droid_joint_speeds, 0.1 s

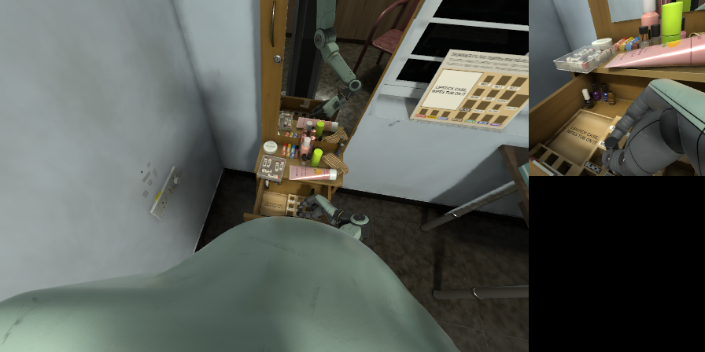R joints 38 10 64 55 -87 -47, 490 -62 88, -19 69 -70, 96 26 0, 5, tips 20 39 148, 21 73 150, 8 55 75, -13 51 67. Torso joints 591. Base. Camera 96 16 1005, 50 13 -86, 25 -97 0

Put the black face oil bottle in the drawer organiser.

[0.00, 0.04, -0.15, 0.01, 0.07, -0.09, 1.00, 0.000, 0.000, 0.000, 0.000, 0.000, 0.000, 0.000, 0.000, 0.000, 0.000, 0.000, 0.000, 0.000, 0.000, 0.000, 0.00]
